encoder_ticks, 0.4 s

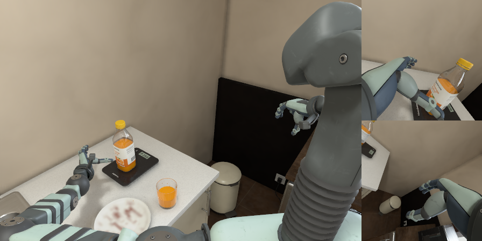R joints 154 55 66 130 66 3 -28, 464 -191 368, 31 2 -95, 92 24 31, 62, tips 12 2 105, 20 76 106, 6 77 106, -8 34 55. L joints 84 78 66 90 -19 12 -10, 618 444 178, 77 -58 -26, -61 -79 -4, 81, tips 13 29 91, 18 -108 92, 3 -108 93, -11 -109 90. Torso joints 829. Camera -148 202 764, 86 -8 -51, -10 -100 0
3802,2675,2802,3525,2795,2084,1726,62,12,2,105,20,76,106,6,77,106,-8,34,55,3008,2939,2801,3069,1831,2186,1936,81,13,29,91,18,-108,92,3,-108,93,-11,-109,90,829

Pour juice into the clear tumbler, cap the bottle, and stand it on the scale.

3802,2675,2802,3525,2795,2084,1726,62,12,2,105,20,76,106,5,78,105,-8,34,55,3006,2938,2800,3066,1829,2184,1937,81,13,30,90,18,-108,92,3,-108,93,-11,-109,90,829
